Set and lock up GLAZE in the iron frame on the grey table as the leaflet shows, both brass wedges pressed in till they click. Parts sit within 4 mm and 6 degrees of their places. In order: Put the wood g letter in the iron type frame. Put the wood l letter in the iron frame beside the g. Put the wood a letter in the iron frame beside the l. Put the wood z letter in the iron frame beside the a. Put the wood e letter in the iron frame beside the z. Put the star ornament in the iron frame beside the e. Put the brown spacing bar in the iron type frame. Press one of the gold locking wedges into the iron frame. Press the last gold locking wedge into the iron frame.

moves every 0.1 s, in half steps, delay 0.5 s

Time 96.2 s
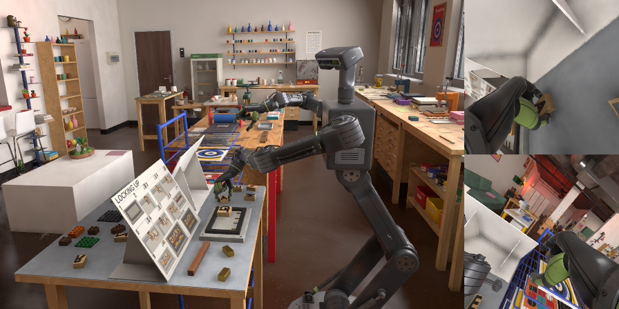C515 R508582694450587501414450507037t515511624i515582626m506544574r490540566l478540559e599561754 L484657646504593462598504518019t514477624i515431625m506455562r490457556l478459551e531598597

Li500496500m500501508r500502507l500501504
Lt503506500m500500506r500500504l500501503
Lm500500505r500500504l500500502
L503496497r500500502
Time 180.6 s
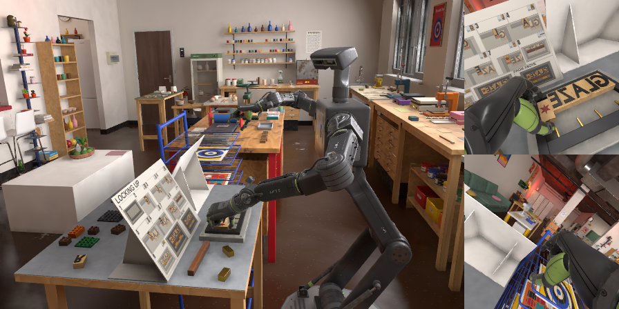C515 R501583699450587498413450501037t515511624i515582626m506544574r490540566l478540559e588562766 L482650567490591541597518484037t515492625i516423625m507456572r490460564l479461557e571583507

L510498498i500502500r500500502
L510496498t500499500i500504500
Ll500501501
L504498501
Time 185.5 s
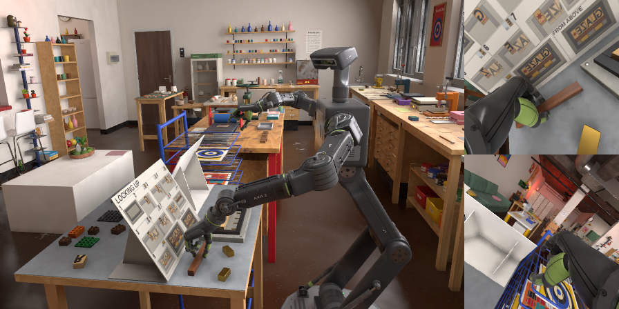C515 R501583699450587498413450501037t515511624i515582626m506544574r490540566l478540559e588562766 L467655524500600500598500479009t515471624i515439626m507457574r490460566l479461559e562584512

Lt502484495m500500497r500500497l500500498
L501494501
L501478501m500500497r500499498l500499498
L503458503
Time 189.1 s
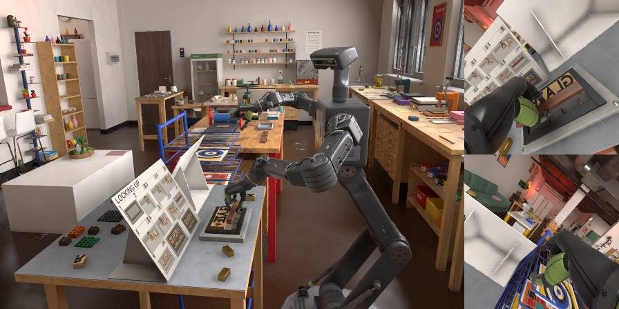C515 R501583700450587498413450501037t515511624i515582626m506544574r490540566l478540559e588562766 L496643584486599500598514485007t516469624i516440625m507455563r490457556l478459551e561585513

L503500511
L503498508501500501500
L503498503501500504500
L503500500506500506500
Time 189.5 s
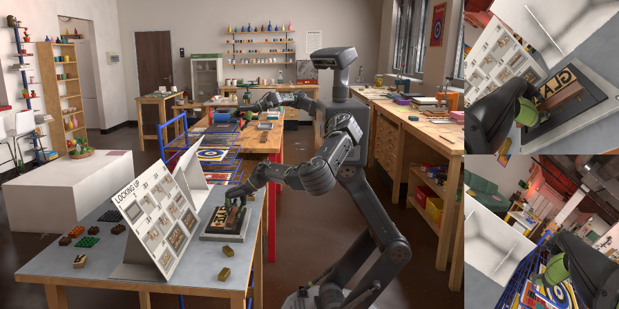C515 R501583700450587498413450501037t515511624i515582626m506544574r490540566l478540559e588562766 L495647584483598495597517484007t516469624i516440625m507455563r490457556l478459551e560589514

L504504499509500508500
L503504497509500508500
L503502497507500507500
L503500497506500506500
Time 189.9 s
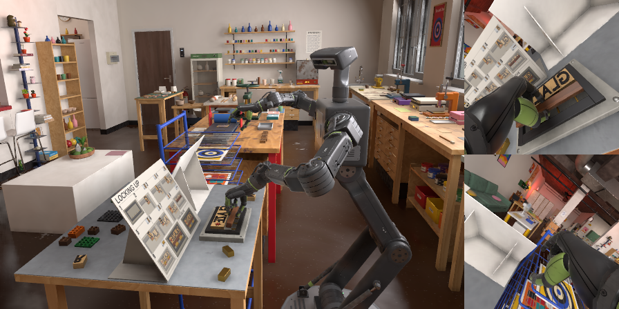C515 R501583700450587498413450501037t515511624i515582626m506544574r490540566l478540559e588562766 L495648585482598496597518485007t515469624i516440625m507455563r490457556l478459551e560590515

Lt502488496i501511496
L501498499t500496499i500504499
Lt500501500i500499500
L499494499t500502500i501498500
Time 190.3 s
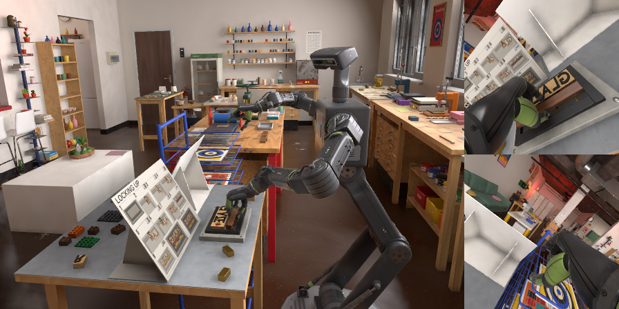C515 R501583699450587498413450501037t515511624i515582626m506544574r490540566l478540559e588562766 L496649585476597502596524486007t515469624i516440625m507455563r490457556l478459551e562590513

Lt500501500i501500500
L500494500t500502500i500498500
L500494500t500503500i499494500m500501502r500501502l500501502
L500496500500500503500t500504500m500501506r500502504
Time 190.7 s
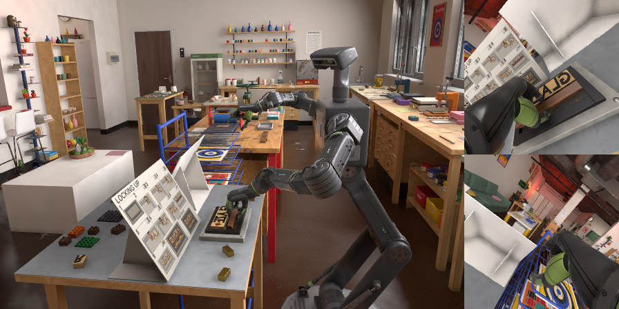C515 R501583700450587498413450501037t515511624i515582626m506544574r490540566l478540559e588562766 L496649585475597503596526486008t515470624i516439625m507455563r490457556l478459551e564590512

L500498500500500508500i499495500m500501508r500503505l500502505
L499500501502500510500i499496501m499501507r500501506l500501503
L496500501502500510500i499495501m499500502
L494502500502500510500i499493501m500500502r500500504l501500502
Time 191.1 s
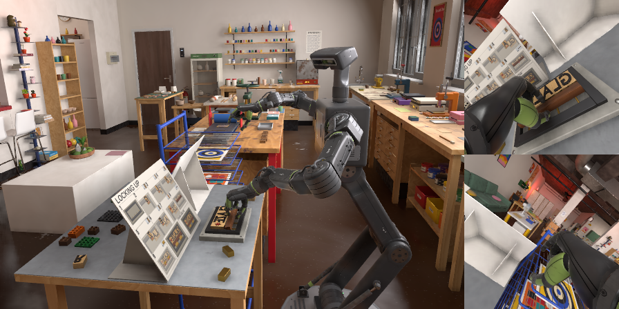C515 R501583700450587498413450501037t515511624i515582626m506544574r490540566l478540559e588562766 L495648585475597503596526486011t515472624i516437625m507455563r490457556l478459551e564590512

L493504502502500510500i499491501m500500502
L490504502502500507500i498489502r500500502
L492502503500500506500i500499500m500500502r500500501l500500502
Li500502500m500499502
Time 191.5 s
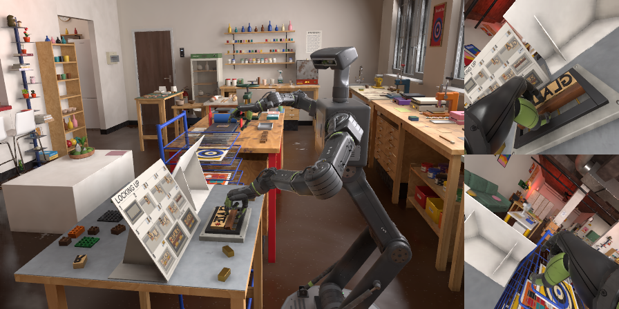C515 R501583700450587498413450501037t515511624i515582626m506544574r490540566l478540559e588562766 L495648585470595504594531486014t515475624i516436624m506457571r490460562l478461556e564591512

Li500504500m500499501
L506496497l500500501
L508498497
hold
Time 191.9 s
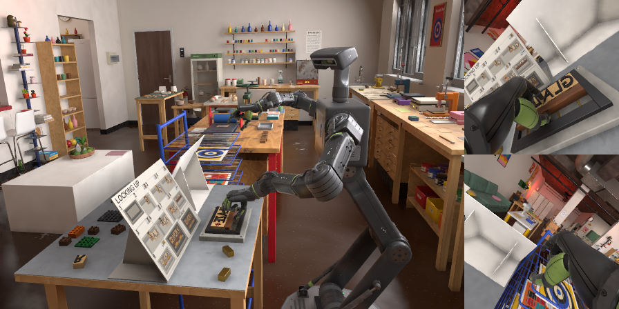C515 R501583700450587498413450501037t515511624i515582626m506544574r490540566l478540559e588562765 L493649585464593505592536487018t515476624i515427626m506457573r490460565l479461557e565593513

hold
L503498500
hold
L503496500
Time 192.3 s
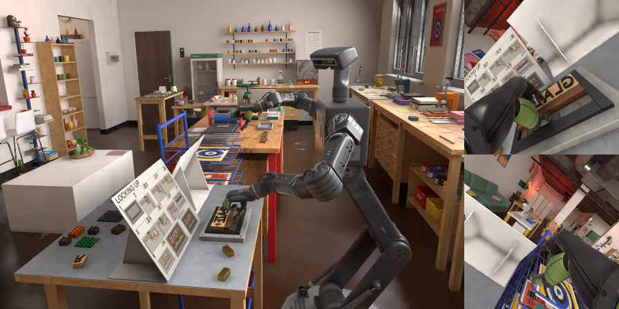C515 R501583700450587498413450501037t515511624i515582626m506544574r490540566l478540559e588562766 L493649585463593504592537487018t515476624i515430626m506456574r490460566l478461559e565593513

L501482501
L500464497500498500500t500506500i500494499
L501452476501490496500t500514500i500486499
L501448450501478493500i500487500
L496462421501464490500
L496480395503452486500e521464481
L495492384504448484500e521466484
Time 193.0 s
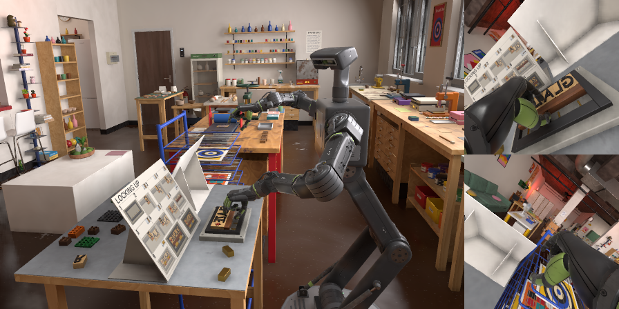C515 R501583700450587498413450501037t515511624i515582626m506544574r490540566l478540559e588562766 L493648585463593504592537487018t515476624i515430626m506456574r490460566l478461559e565592512

L495494384504446484500
L495496384505446486500
L495498384505446486500
L495502384507446487500
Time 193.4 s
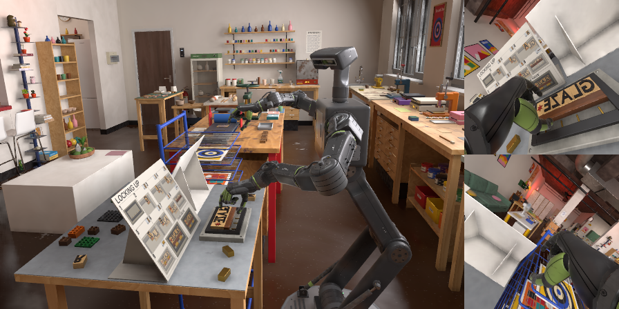C515 R501583700450587498413450501037t515511624i515582626m506544574r490540566l478540559e588562766 L493638575467594500594533502037t515489624i515417625m506456574r490460566l478461559e568586509

L494504383507448487500
L495508384508448489500
L497510385510448490500
L497510397508452491500
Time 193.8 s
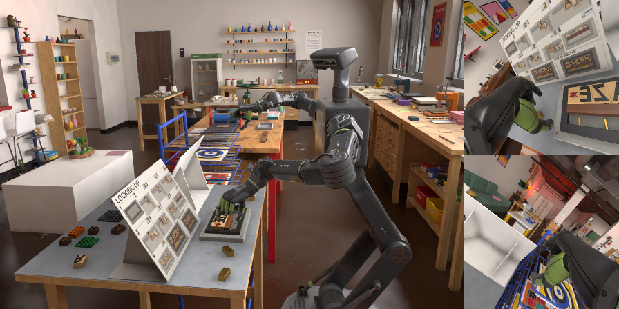C515 R501583699450587498413450501037t515511624i515582626m506544574r490540566l478540559e588562766 L492638550480598493589521540039t515490624i515417626m506456574r490460566l478461559e573580506

L497508411507460493500
L499504435506470494500e487500504
L501502459504480496500e489494503
L501500482e496498501
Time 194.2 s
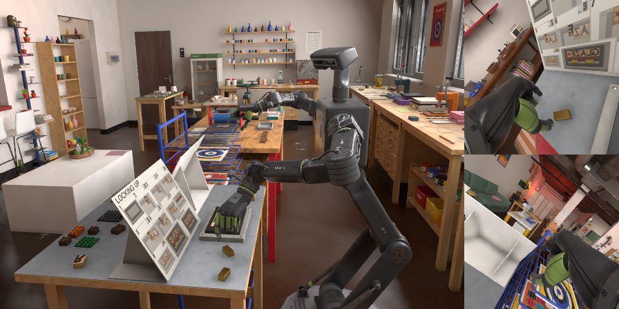C515 R501583699450587498413450501037t515511624i515582626m506544574r490540566l478540559e588562766 L491639524492600494568510573039t515490624i515417626m506456574r490460566l478461559e575578505

hold
hold
hold
hold
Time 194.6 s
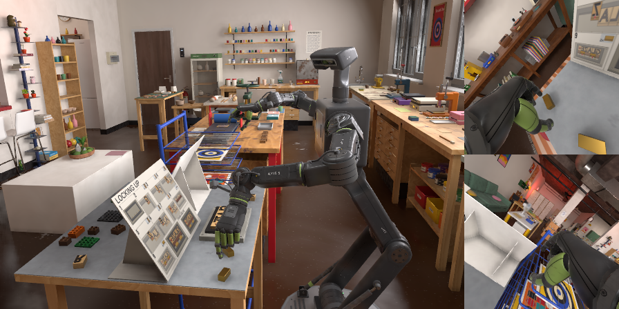C515 R501583699450587498413450501037t515511624i515582626m506544574r490540566l478540559e588562766 L490642505499600500543501590039t515490624i515417626m506456574r490460566l478461559e574578505

hold
hold
hold
hold
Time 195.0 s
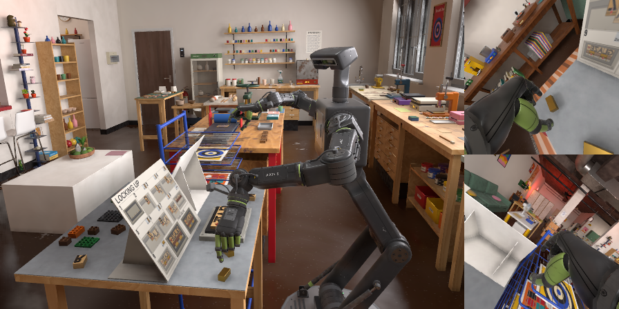C515 R501583699450587498413450501037t515511624i515582626m506544574r490540566l478540559e588562766 L490642502500600500540500592039t515490624i515417626m506456574r490460566l478461559e573578505

L497508492
L493520482
L493530476500498500500
L494534477
L496534487
L500532494
L503528500
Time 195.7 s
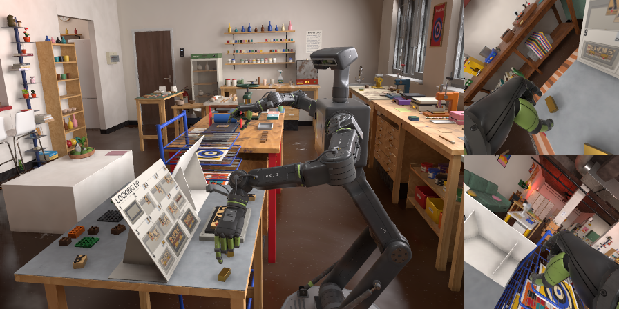C515 R501583699450587498413450501037t515511624i515582626m506544574r490540566l478540559e588562766 L490644501500600500540500592039t515490624i515417626m506456574r490460566l478461559e573578506

L501524501
L503514503
hold
hold
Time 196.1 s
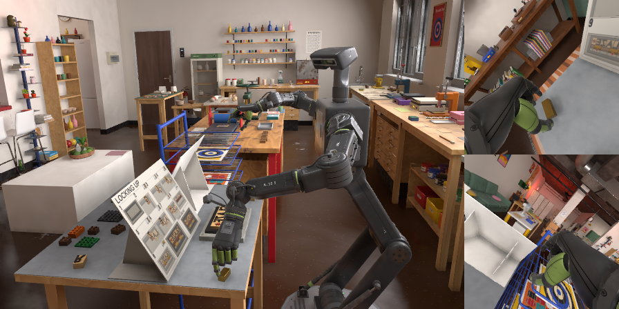C515 R501583699450587498413450501037t515511624i515582626m506544574r490540566l478540559e588562766 L488651497500600501539499592039t515490624i515417626m506456574r490460566l478461559e571581507

Lt500494500i500505500
hold
Li500505500
Lt500496500i500505500
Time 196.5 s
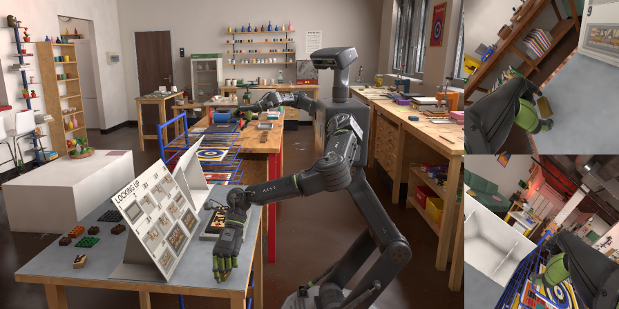C515 R501583699450587498413450501037t515511624i515582626m506544574r490540566l478540559e588562766 L488656497500600500539499592039t515490624i515417626m506456574r490460566l478461559e570583508

Li500505500
Lt500497501i500506500
Lt500501500i500506500
Lt501492499i501509498
Lt502475494i503525493m500500497r500500498l501500498
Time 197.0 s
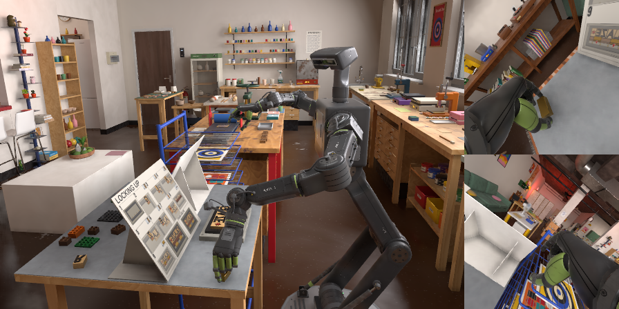C515 R501583699450587498413450501037t515511624i515582626m506544574r490540566l478540559e588562766 L488656497500600500539500592031t515485624i515421626m506456574r490460566l478461559e570583508

Lt504459486i506537485r500500497
L501496501t504456483i506540482m500500497l501500497
Lt505455482i508542481m500500497r500500497
Lm500500497r500500497l501500498
Lm500500497l500500498
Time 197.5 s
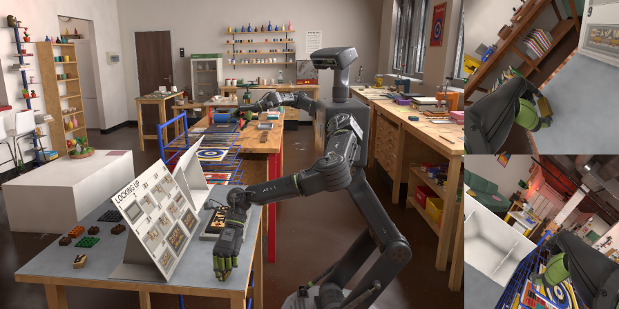C515 R501583699450587498413450501037t515511624i515582626m506544574r490540566l478540559e588562766 L488656497500600500539500592027t515484624i515427626m506456574r490460566l478461559e570583508

Lm500500497r500500497l500500498
L501494501
L501478501t504457483m500500497r500499497l500499498
L503456503500502500500
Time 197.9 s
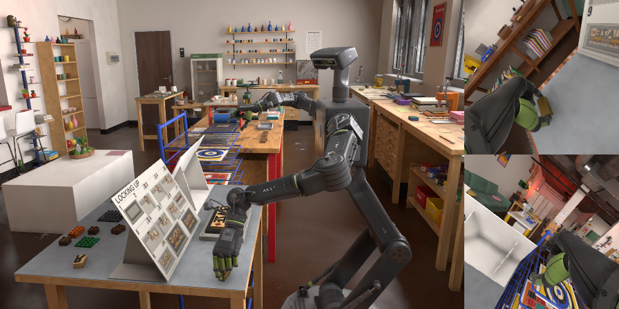C515 R501583699450587498413450501037t515511624i515582626m506544574r490540566l478540559e588562766 L488656497500600500539500592024t515480624i516428625m506456570r490460563l479461556e570583508

L504436513500510500500
L506428528500524500500i508544480m500499498r499499498l500499498
L508444555501544501500
L512470576504562501500
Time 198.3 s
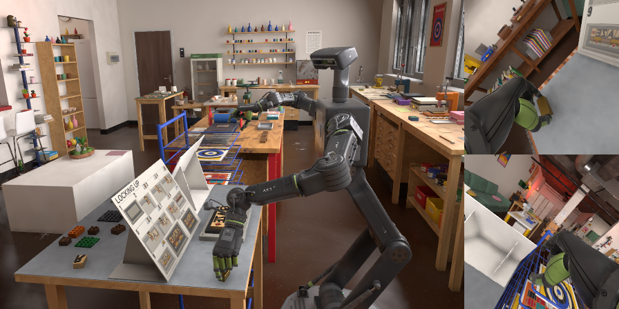C515 R501583699450587498413450501037t515511624i515582626m506544574r490540566l478540559e588562766 L488656497500600500539500592023t516480624i514427625m506456567r490460559l479461554e570583508

L514488586504572501500r500498499
L513492588504574501500
L513492588506574503500
L513492588506574503500
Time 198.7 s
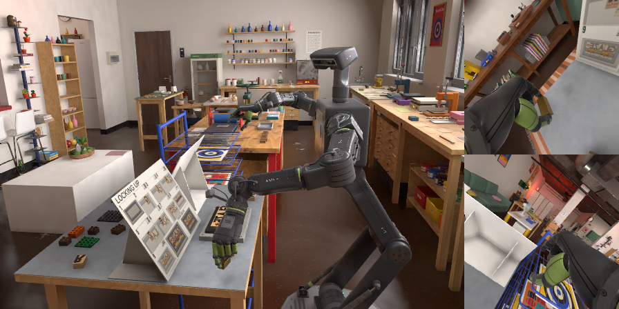C515 R501583699450587498413450501037t515511624i515582626m506544574r490540566l478540559e588562766 L488644500500600500547500588024t515480624i514427625m506456564r490459557l479459552e574578505

L513492588504572501500
L511494589506572500500
L511496589506574500500
L510496588506574500500
